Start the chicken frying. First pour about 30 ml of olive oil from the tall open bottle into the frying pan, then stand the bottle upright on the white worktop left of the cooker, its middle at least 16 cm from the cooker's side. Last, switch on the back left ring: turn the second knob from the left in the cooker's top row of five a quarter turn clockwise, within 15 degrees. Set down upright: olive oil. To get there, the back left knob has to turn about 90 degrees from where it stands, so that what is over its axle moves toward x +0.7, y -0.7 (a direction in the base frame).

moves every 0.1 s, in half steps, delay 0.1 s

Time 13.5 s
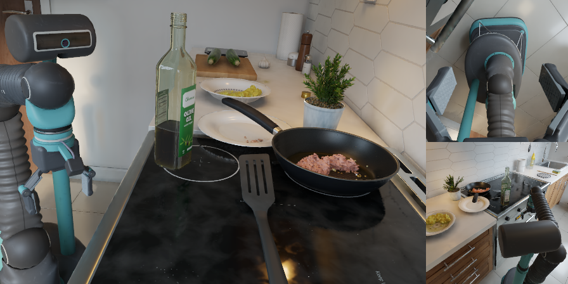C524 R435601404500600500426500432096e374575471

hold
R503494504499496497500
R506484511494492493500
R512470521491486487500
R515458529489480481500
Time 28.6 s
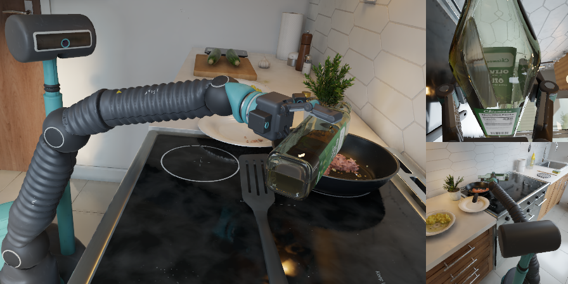C524 R550549385568502427495400493060e423582450

R490490511506498496500
R483482523514496493500
R473470534522492490500
R472468542528490487500
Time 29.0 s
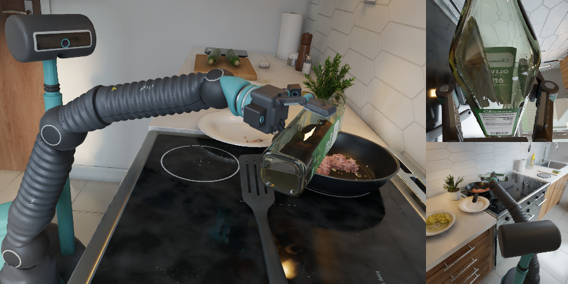C524 R548547388570505428492401485060e421581451

R465460547529490485500
R465462550531490486500
R464460549531490486500
R464462549531488486500
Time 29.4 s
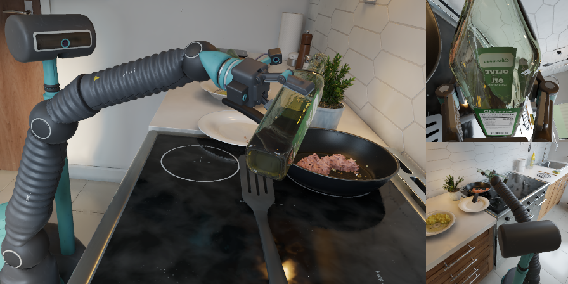C524 R541540398576513436483410461060e415579454

R463464551531488486500
R464468554531488486500
R461472559532486488500
R460476563531484490500
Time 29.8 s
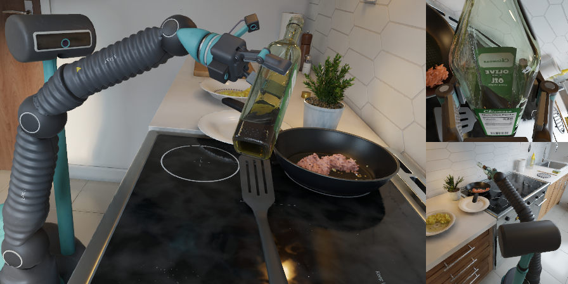C524 R533533410583519447478425438060e408577456

R458482566530484492500
R456488570529482494500
R456492574531480495500
R455494578530480497500
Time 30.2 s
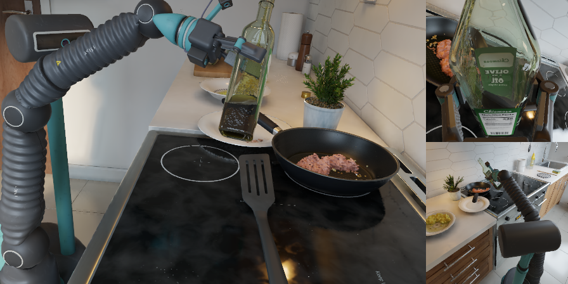C524 R524530425590524463483443419060e398575458

R454500580530478497500
R453502582529478498500
R454504584529476498500
R453504586528476498500
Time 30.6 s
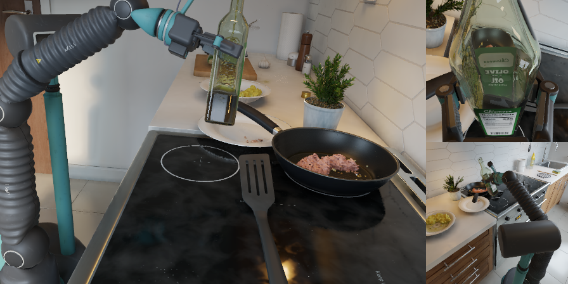C524 R513530445595528487497467406060e382574461

R453504591528476498500
R455506596527474499500
R460508600523472502500
R462508606519472502500
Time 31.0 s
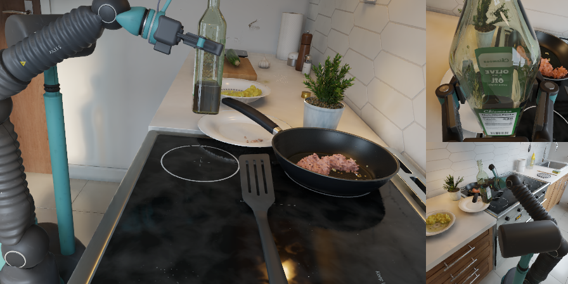C524 R504531462596527508512485402060e373574461

R467508608514472502500
R470508607511472501500
R475510610508472502500
R478508609505474503500
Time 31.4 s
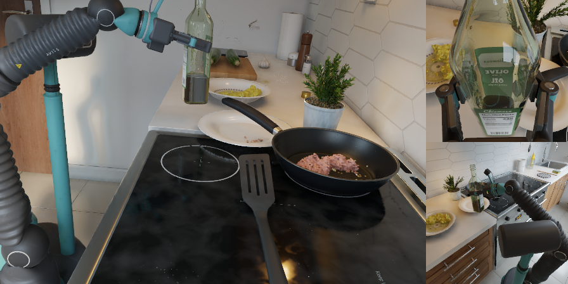C524 R497533485592526529532495405060e367575459

R481510602504476502500
R484512592504476502500
R485522575504480502500
R489534557502486501500
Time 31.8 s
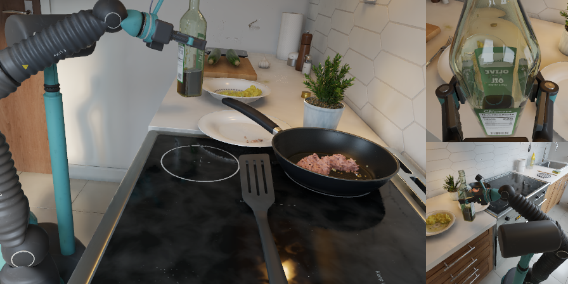C524 R492536508584526547549500413060e367575455

R493540534500492500500
R497540516
R499532506499498502500
R499520502500498500500
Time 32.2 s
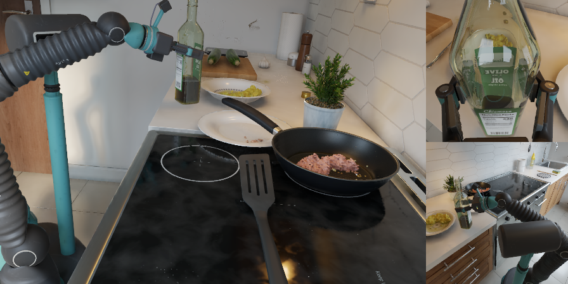C524 R491544513582526550552500415060e364576453

R500510500
R500504500500500500535
hold
hold
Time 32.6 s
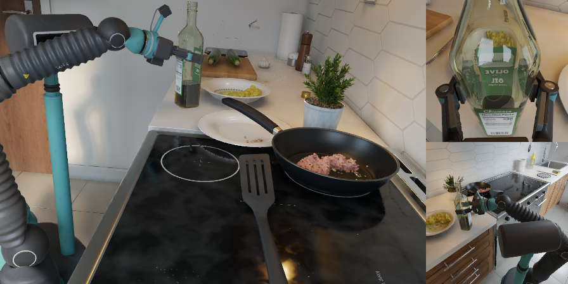C524 R491546513582526551552500415060e364576453

hold
hold
hold
hold
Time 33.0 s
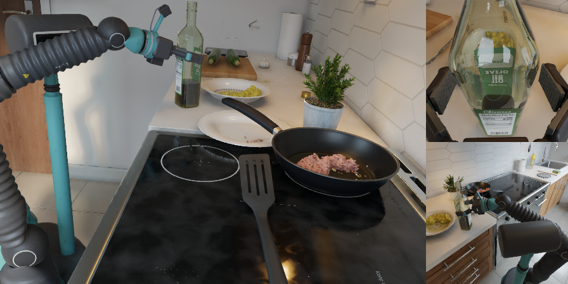C524 R491546513582526550552500415096e364576453

hold
hold
hold
R501500498
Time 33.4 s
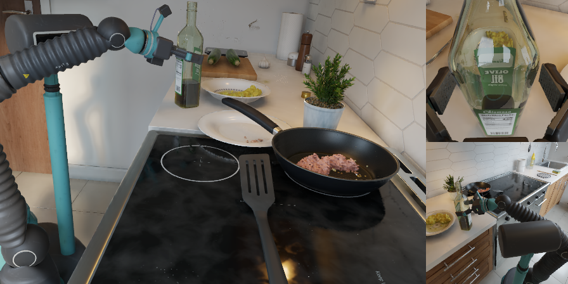C524 R491546513582526550552500415096e364576453

hold
hold
hold
R481508489497502505500
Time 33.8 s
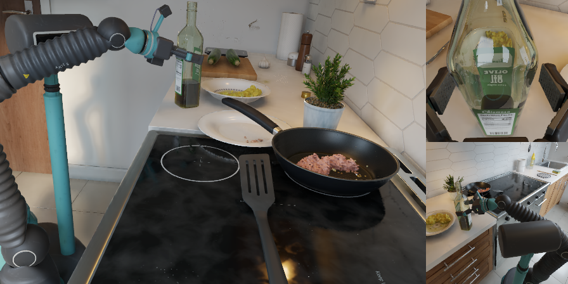C524 R492546513582526550552500415096e364576453

R461518475492502512500
R438526458488504516500
R430536443484506521500
R435540426476506518500
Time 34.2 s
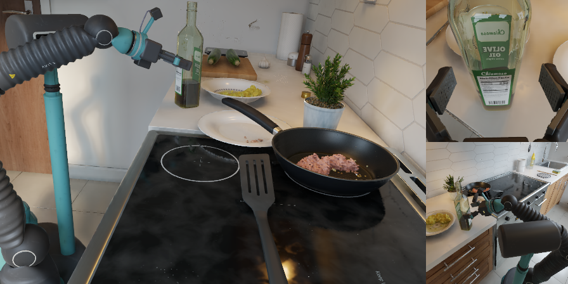C524 R482551506581536547550499414096e358577451

R455544413469504510497
R468546403465504504500
R474546400464504501494
R477546399467506500500
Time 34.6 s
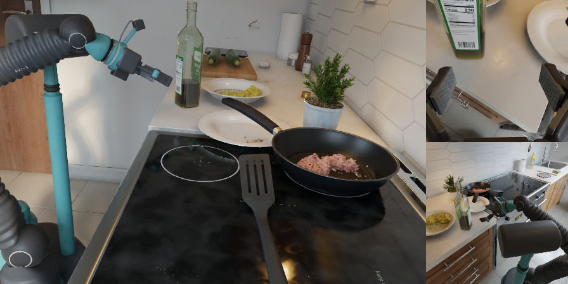C524 R472560487580550534548483414094e346581454

R479544398470508499496
R480544396473512496500
R480546396476514495496
R478544397479516492500
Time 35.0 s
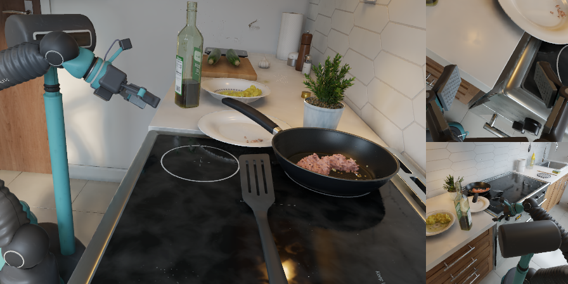C524 R468570465583553519542464417085e337585466

R480544396482518492497
R480544396482518492500
R480544396482518492496
R479544395482518492500
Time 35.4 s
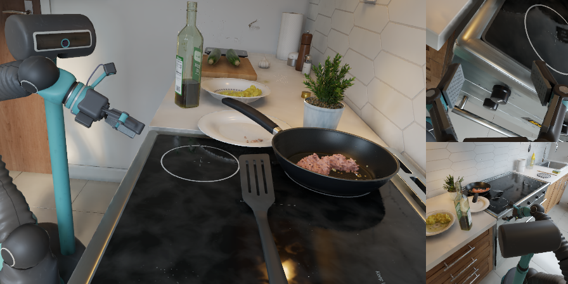C524 R463579444587549503530451418078e337588486

R479544393482518492497
R479544395482518492500
R479544395483520490496
R479544395483520490500
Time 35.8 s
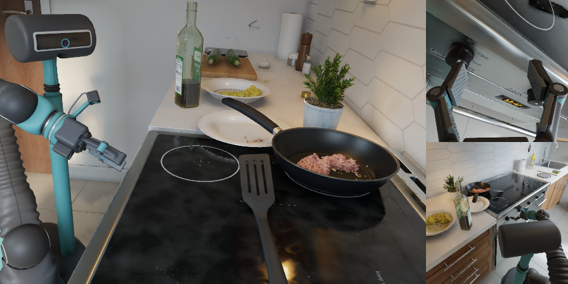C524 R459588422590542486517439422071e348589503

R479544395484518492500
R485542400486516491500
R490538409490514489500
R496528429493512490500
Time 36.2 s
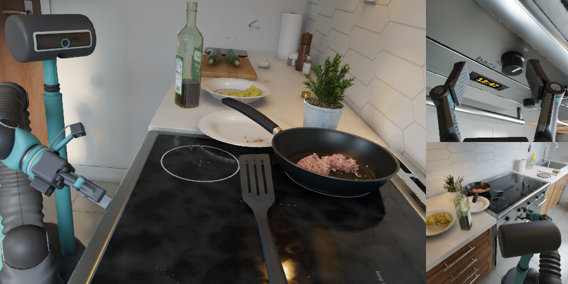C524 R455597401590534472504431428069e362586505

R500520453496508494500
R502510477
R500504491499502497500
hold
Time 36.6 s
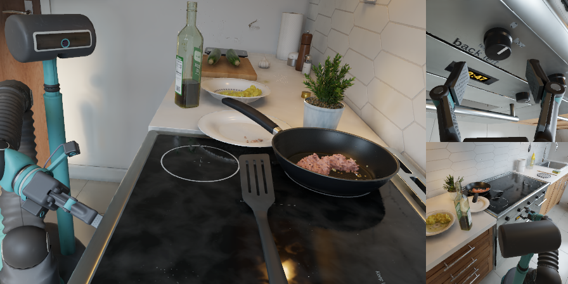C524 R455601393590529468498429429069e367583501

hold
R513498500
R529500500
R531500499
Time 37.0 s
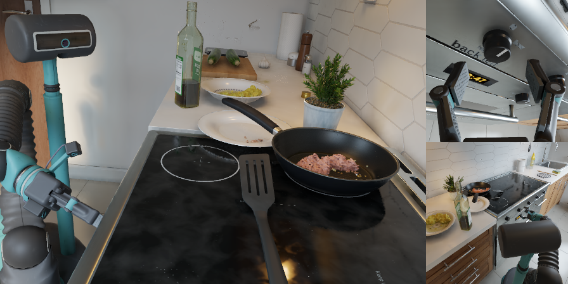C524 R457601393590528467497429429069e367583501

R527500499
R515500501
hold
R500500500
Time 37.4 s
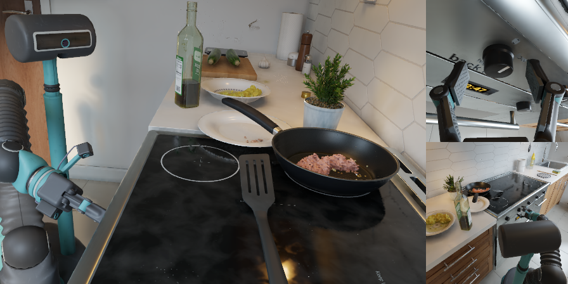C524 R462601393590529467497429429069e364582497

R500500500500500500460
R500500500500500500460
R500500500500500500460
hold
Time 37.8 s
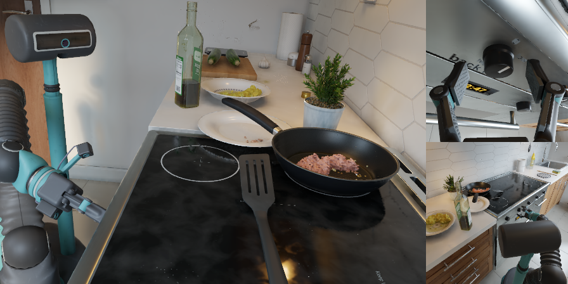C524 R462601393590529467497429429067e364582497

R500500500500500500460
R500500500500500500460
R499502502502500501490
R499502502502500501490
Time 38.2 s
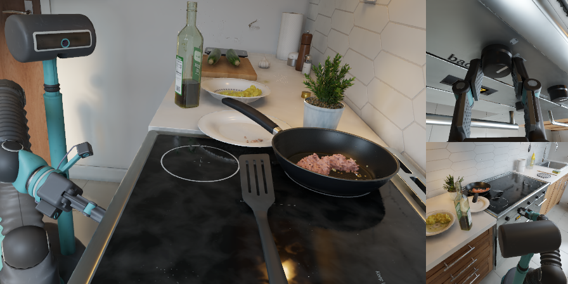C524 R462601392590528467496429429035e364582497

R499502502502498501490
R499504502508498502500
R499504502517500501500
R499504502527500499500
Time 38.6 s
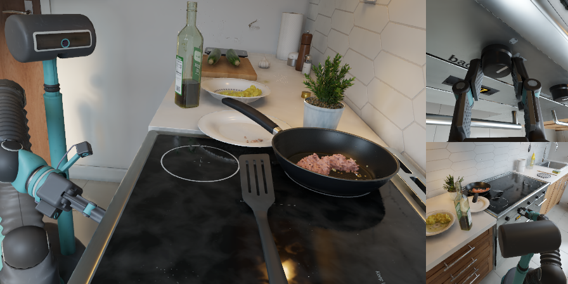C524 R462601392590530468496432426035e365582496

R499504502534498498500
R501504503538498498500
R501504503539498501500
R501504503539500501500
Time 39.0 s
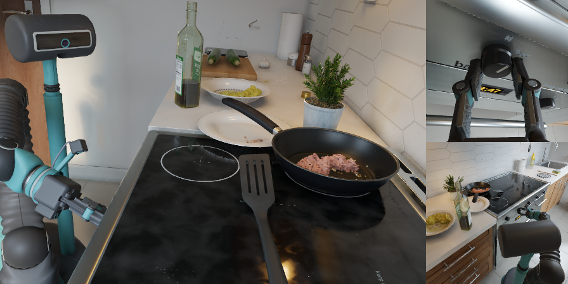C524 R462601392591535477496453412035e367580494

R501504503538498500500
R501504503538498500500
R501502503538498500500
R501502503540498499500
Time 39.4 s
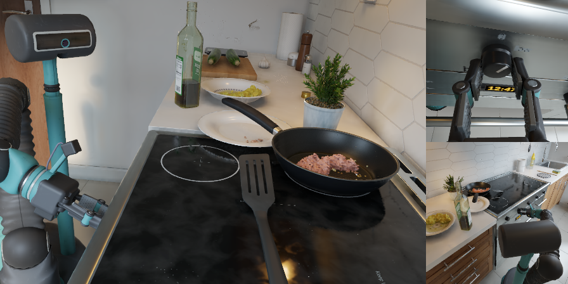C524 R462601393591539487495479402035e371579490

R501502503540498499500
R501502503538498500500
R501502503538498500500
R501502503538498498500
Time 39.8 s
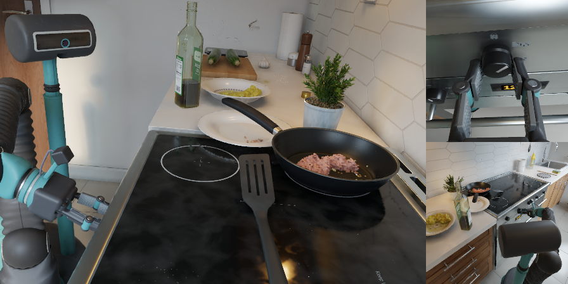C524 R462601393592540498495507400034e374577485

R501502503538498498500
R501502503538498498500
R501502503538498498500
R501502503538498498500
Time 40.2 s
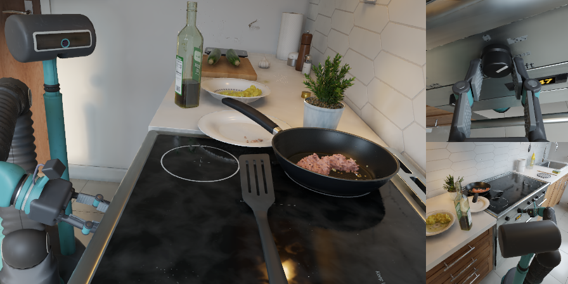C524 R462601393592538510495535406034e377576480

R501502503538498500500
R501502503538498498500
R501502503538498498500
R501502503531498499500
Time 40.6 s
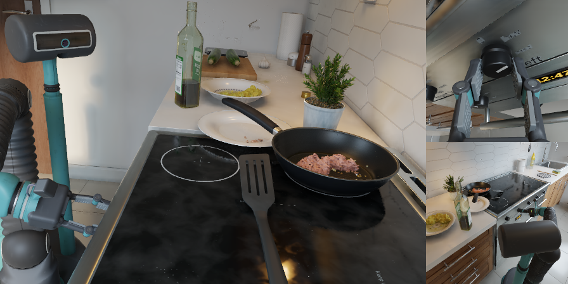C524 R462601394593532519496560420034e379575475

R501502503524498500500
R501502503513498500500
hold
hold
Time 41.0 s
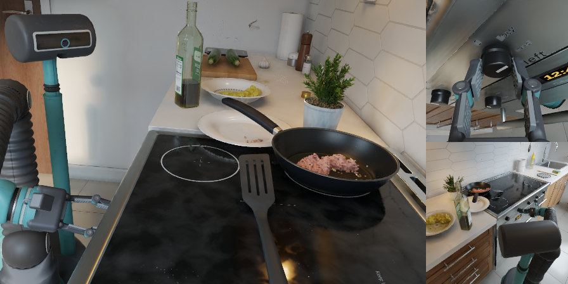C524 R462601394593529524496570429034e380574472

R499502502500498500533
hold
hold
hold
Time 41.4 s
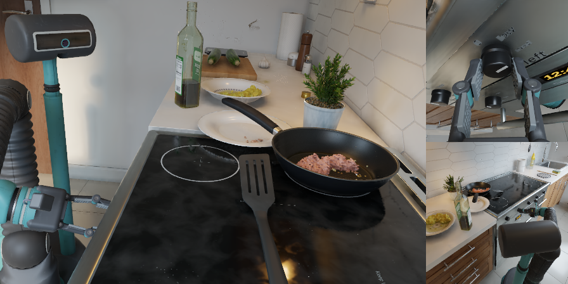C524 R462601394593529524496570429034e380574472

hold
hold
hold
hold
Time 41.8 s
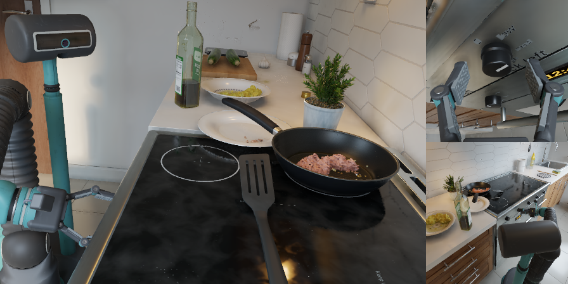C524 R462601394593529524497571429068e380574472

R491500500500500500505
R475500502
R455500501500500500515
R437500502
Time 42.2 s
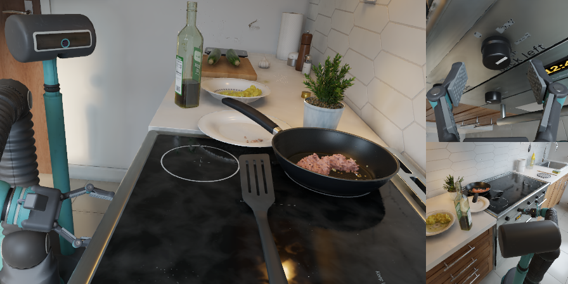C524 R458601394593529524497571429075e380574473

R435500503500500500516
R449500505
R470500503
R487500500
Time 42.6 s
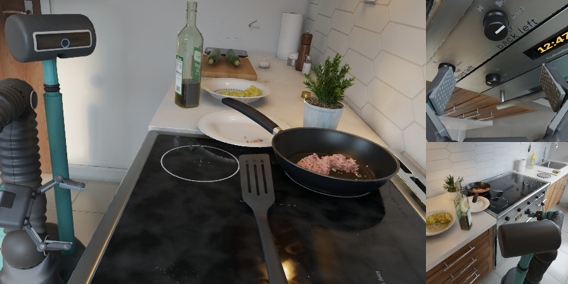C524 R446601395593528524497571429096e381575476

hold
hold
hold
hold
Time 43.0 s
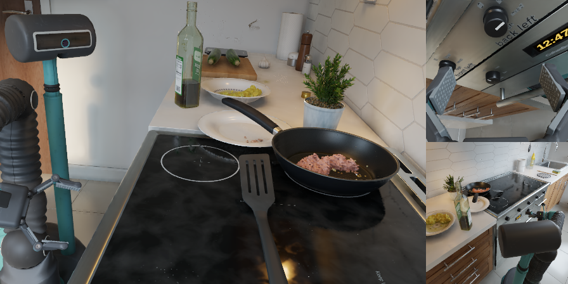C524 R445601395593529524497571429096e382575476

hold
hold
hold
hold
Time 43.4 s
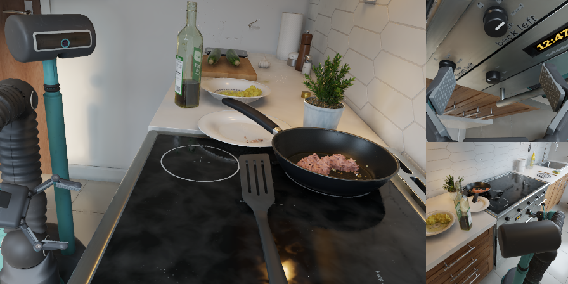C524 R445601395593529524497571429096e382575476

hold
hold
hold
hold
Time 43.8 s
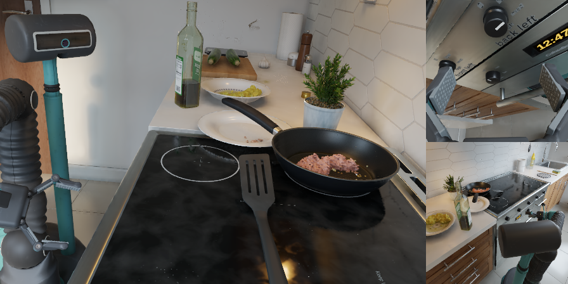C524 R445601395593529524497571429096e382575476

hold
hold
hold
hold
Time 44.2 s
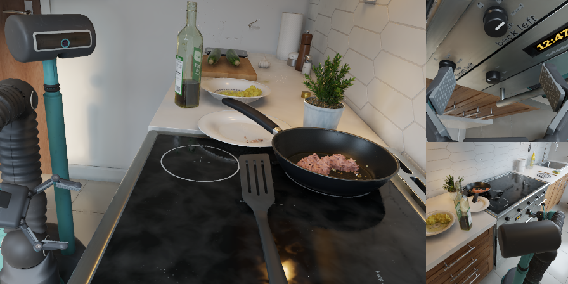C524 R445601395593529524497571429096e382575476

done
